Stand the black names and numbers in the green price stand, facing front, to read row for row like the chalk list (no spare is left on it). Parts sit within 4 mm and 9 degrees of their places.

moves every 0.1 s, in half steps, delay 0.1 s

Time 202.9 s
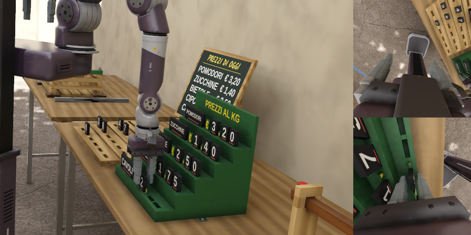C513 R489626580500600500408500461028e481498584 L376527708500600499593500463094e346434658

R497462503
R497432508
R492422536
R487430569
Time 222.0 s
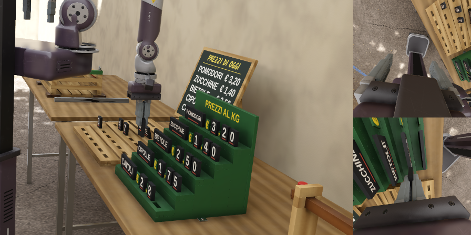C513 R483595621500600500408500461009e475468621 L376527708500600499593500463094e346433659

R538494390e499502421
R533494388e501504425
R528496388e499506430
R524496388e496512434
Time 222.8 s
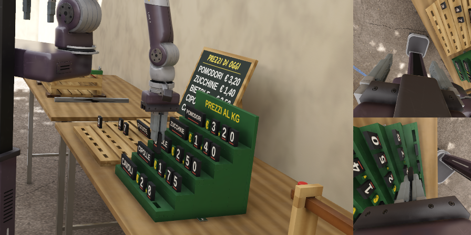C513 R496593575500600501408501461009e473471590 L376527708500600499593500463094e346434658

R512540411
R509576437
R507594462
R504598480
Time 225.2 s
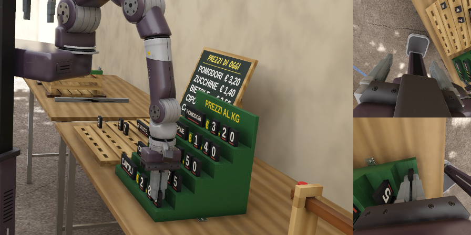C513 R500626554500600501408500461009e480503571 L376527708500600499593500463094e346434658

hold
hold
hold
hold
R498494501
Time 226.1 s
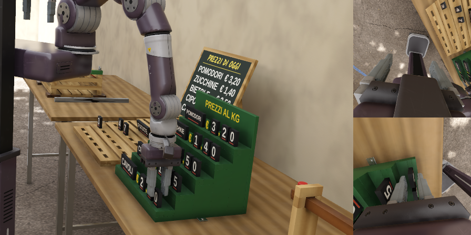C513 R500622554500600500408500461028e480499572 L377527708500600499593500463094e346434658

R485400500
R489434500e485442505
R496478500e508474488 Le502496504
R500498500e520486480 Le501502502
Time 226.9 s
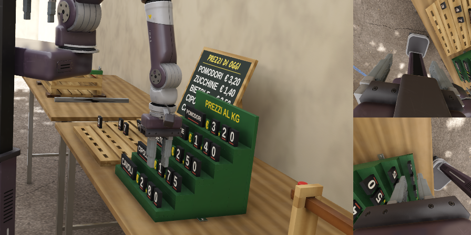C513 R498604553499600500408499461028e479481571 L377527708500600500593500463094e346434658

hold
R497494499500500500540e508492490 Le500502500
R480460494500500500540
R457424489500500500540
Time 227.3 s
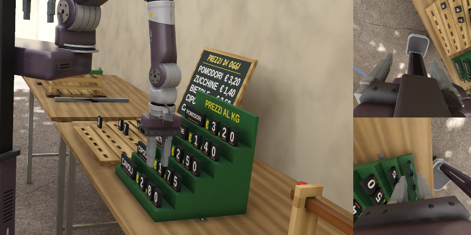C513 R498603553500600500408500461036e481479569 L376527708500600499593500463094e346434658

R434414481499500498527
R418424478
R412438476
R418448474501500502500
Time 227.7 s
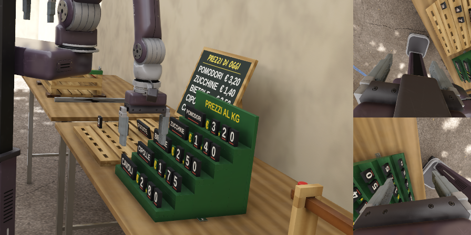C513 R485588549501600500408501461094e469464569 L376527708500600499593500463094e346434658

R438460480
R459474488e472476497 Le500502500
R480488496499500503500e491488495 Le500504500
R493496499
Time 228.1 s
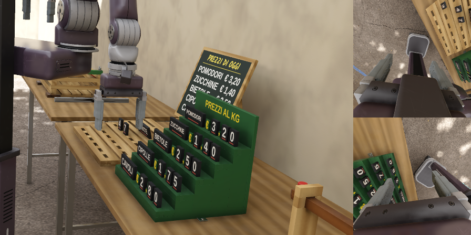C513 R472579545501600500408500461094e458456569 L376527708500600499593500463094e346434658

R498498501
hold
hold
hold
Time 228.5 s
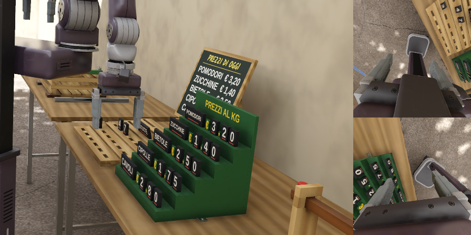C513 R471579545500600500408500461094e458456568 L376527708500600499593500463094e346434658

R497498503
R495498504
hold
hold
R499498503
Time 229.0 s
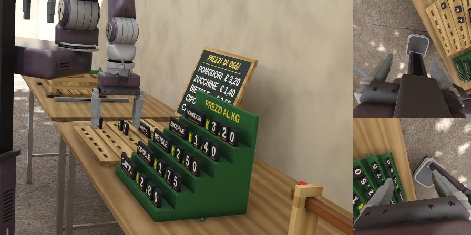C513 R470579545500600500408500461094e458456568 L376527708500600499593500463094e346434658

hold
hold
R499498503
hold
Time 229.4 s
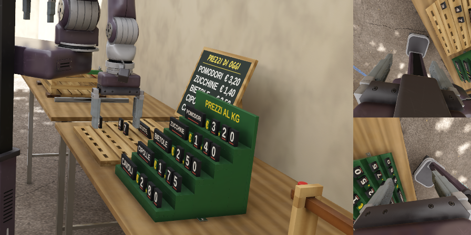C513 R471579545500600500408500461094e458456568 L376527708500600499593500463094e346434658

hold
hold
hold
hold
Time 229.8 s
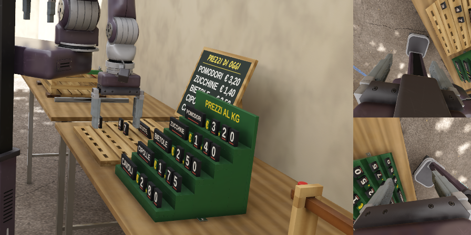C513 R471579545500600500408500461094e458456568 L376527708500600499593500463094e346434658

done
